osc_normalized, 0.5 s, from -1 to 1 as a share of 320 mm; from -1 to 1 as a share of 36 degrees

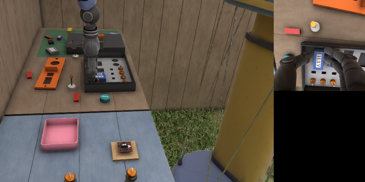R 635 -343 854, -1 1 -100, -35 -94 -1, 30, tips 0 -27 177, 15 25 178, -15 26 178. Base. Camera 1038 614 1412, -48 -71 -52, -85 52 7

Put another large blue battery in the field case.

[0.000, 0.000, -0.022, 0.000, 0.000, 0.000, 0.80, 0.000, 0.000, 0.000, 0.000, 0.000, 0.000, 0.000, 0.000, 0.000, 0.000, 0.000, 0.000]
